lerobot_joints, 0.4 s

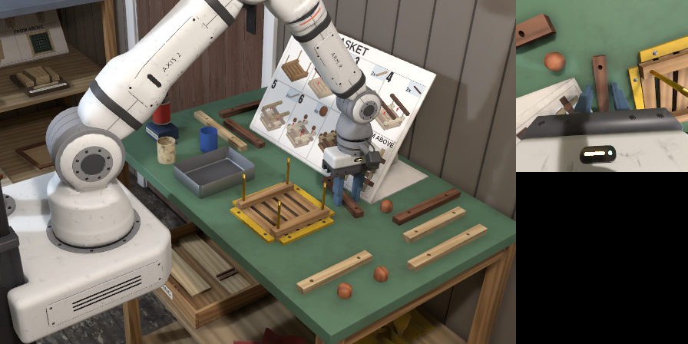R joints 12 41 104 0 35 91, 579 -116 14, -1 0 -100, -98 22 1, 33. Torso joints 492. Base. Camera -320 -975 828, 52 68 -53, 81 -59 3
{"j1.pos": 12.5, "j2.pos": 41.0, "j3.pos": 104.1, "j4.pos": -0.4, "j5.pos": 35.3, "j6.pos": 90.6, "grip.pos": 30, "t1.pos": 492.5, "forward.pos": 0.0, "left.pos": 0.0, "turn_left.pos": 0.0}

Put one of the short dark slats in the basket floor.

{"j1.pos": 12.7, "j2.pos": 40.9, "j3.pos": 104.3, "j4.pos": 0.3, "j5.pos": 35.0, "j6.pos": 89.9, "grip.pos": 0, "t1.pos": 492.5, "forward.pos": 0.1, "left.pos": 0.0, "turn_left.pos": 0.0}
